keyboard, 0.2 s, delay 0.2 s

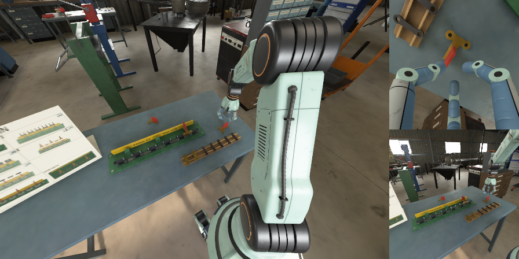R 188 561 529, -1 100 0, -56 0 83, 30, tips 0 -23 147, 20 12 147, -20 11 147. Base. Head -28 52. Camera 643, 0 79 62, 100 0 0

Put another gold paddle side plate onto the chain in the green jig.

-
